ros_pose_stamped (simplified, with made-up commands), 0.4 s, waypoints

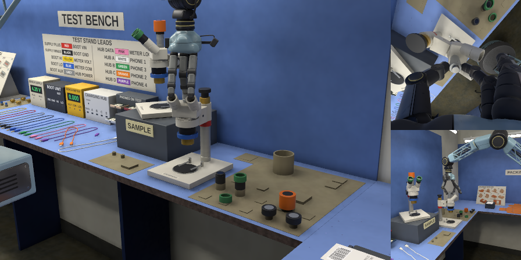R 857 22 306, -2 -1 -100, -89 -45 3, 25, tips 0 -26 175, 30 98 175, 0 22 178, -30 98 175. Base. Camera -322 -855 599, 78 56 -29, 58 -82 -2
pose: {position: {x: 0.8567, y: 0.0218, z: 0.3058}, orientation: {x: 0.851, y: -0.525, z: -0.005, w: 0.012}}
gripper: {position: 0.0252}
thumb: {thumb_x: 0.0000, thumb_y: -0.0263, thumb_z: 0.1754}
index: {index_x: 0.0303, index_y: 0.0984, index_z: 0.1754}
middle: {middle_x: 0.0000, middle_y: 0.0222, middle_z: 0.1780}
ring: {ring_x: -0.0303, ring_y: 0.0984, ring_z: 0.1754}
base: {forward: 0.0000, left: 0.0000, turn_left: 0.000}

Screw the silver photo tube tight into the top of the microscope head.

pose: {position: {x: 0.8563, y: 0.0202, z: 0.3051}, orientation: {x: 0.984, y: -0.175, z: 0.004, w: 0.017}}
gripper: {position: 0.0340}
thumb: {thumb_x: 0.0000, thumb_y: -0.0300, thumb_z: 0.1755}
index: {index_x: 0.0303, index_y: 0.0983, index_z: 0.1755}
middle: {middle_x: 0.0000, middle_y: 0.0266, middle_z: 0.1780}
ring: {ring_x: -0.0303, ring_y: 0.0983, ring_z: 0.1754}
base: {forward: -0.0005, left: 0.0000, turn_left: 0.000}
